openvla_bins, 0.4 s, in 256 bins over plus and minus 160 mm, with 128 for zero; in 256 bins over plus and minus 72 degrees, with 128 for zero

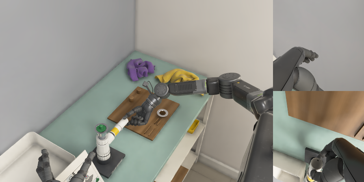R -51 138 1398, -84 35 -42, -2 75 66, 14, tips 16 27 124, 15 68 125, 7 45 63, -10 43 56, -22 41 51. L -171 161 749, 2 -78 62, 100 4 1, 96, tips 15 12 123, 21 -106 124, 4 -106 125, -13 -107 122, -28 -104 102. Base. Camera 1142, 2 -75 -66

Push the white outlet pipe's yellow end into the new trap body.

122 127 127 131 125 123 0 128 128 128 128 128 128 128 128 128 128 128 128 128 128 128 128 128 128 128 128 128 255 128 128 128 128 128 128 128 128 128 128 128 128 128 128 128 128 128 128
